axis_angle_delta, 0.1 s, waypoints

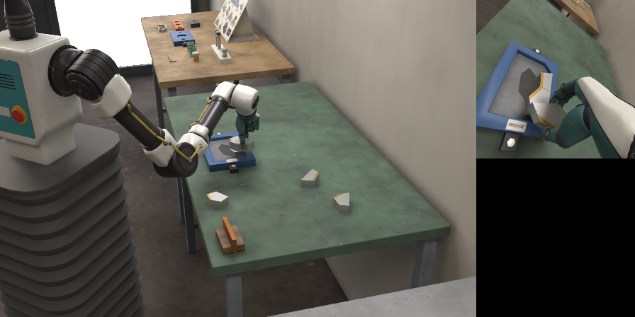R 540 -307 86, -1 0 -100, 91 42 -1, 40, tips 16 19 124, 24 72 125, 6 75 126, -10 42 56, -22 42 51. Base. Camera -918 -1071 918, 77 42 -48, 46 -89 -3

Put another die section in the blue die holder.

position: 5.3 7.2 0.0; rotation: -0.03 -0.03 -1.00 8.6; gripper: 2.6; thumb: 0.2 2.6 -0.6; index: -0.2 -1.2 -0.3; middle: 0.0 -1.5 -0.4; ring: 0.0 -0.1 0.1; little: 0.0 0.0 0.0
base: 0.0 0.0 0.0
